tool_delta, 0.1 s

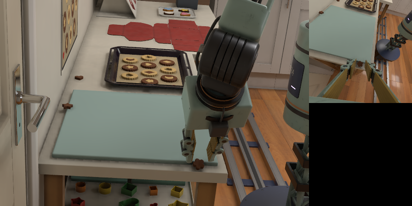R 145 546 1036, -1 83 55, 99 -7 12, 38. Camera 1399, 3 39 92, 100 -7 0

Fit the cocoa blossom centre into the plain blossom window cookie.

R499499506500500502500
